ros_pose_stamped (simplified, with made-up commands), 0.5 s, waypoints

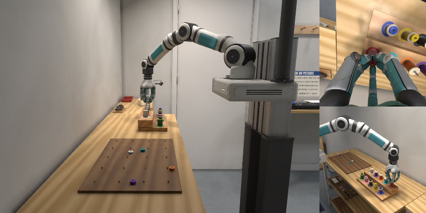R 522 -514 130, 0 0 -100, 61 79 0, 19, tips 0 -17 147, 16 -5 148, 10 14 147, -11 15 147, -16 -5 147. Base. Camera 455 1190 396, -1 -98 -18, -100 1 1
pose: {position: {x: 0.5222, y: -0.5140, z: 0.1304}, orientation: {x: -0.323, y: -0.947, z: 0.000, w: 0.001}}
gripper: {position: 0.0192}
thumb: {thumb_x: 0.0000, thumb_y: -0.0171, thumb_z: 0.1468}
index: {index_x: 0.0158, index_y: -0.0054, index_z: 0.1476}
middle: {middle_x: 0.0104, middle_y: 0.0141, middle_z: 0.1470}
ring: {ring_x: -0.0106, ring_y: 0.0149, ring_z: 0.1473}
little: {little_x: -0.0163, little_y: -0.0050, little_z: 0.1469}
base: {forward: 0.0000, left: 0.0000, turn_left: 0.000}

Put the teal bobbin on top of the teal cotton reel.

pose: {position: {x: 0.5223, y: -0.5140, z: 0.1303}, orientation: {x: -0.322, y: -0.947, z: 0.000, w: 0.001}}
gripper: {position: 0.0337}
thumb: {thumb_x: 0.0000, thumb_y: -0.0247, thumb_z: 0.1471}
index: {index_x: 0.0242, index_y: -0.0075, index_z: 0.1471}
middle: {middle_x: 0.0147, middle_y: 0.0205, middle_z: 0.1467}
ring: {ring_x: -0.0147, ring_y: 0.0199, ring_z: 0.1465}
little: {little_x: -0.0237, little_y: -0.0081, little_z: 0.1463}
base: {forward: 0.0000, left: 0.0002, turn_left: 0.000}
